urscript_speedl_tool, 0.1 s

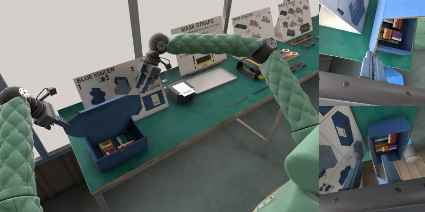R -106 551 784, -43 86 -28, 54 0 -84, 40. L -393 592 606, 44 85 28, 53 1 -85, 2. Base. Camera 782, -3 64 77, 100 4 0

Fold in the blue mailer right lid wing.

speedl(in_tool([-0.002, 0.005, -0.003, 0.00, 0.00, 0.00]), a=5) # right
rq_move(162) # right
speedl(in_tool([-0.001, 0.005, -0.003, 0.00, 0.00, 0.00]), a=5) # left
rq_move(255) # left
set_base([0.000, 0.000, 0.00])
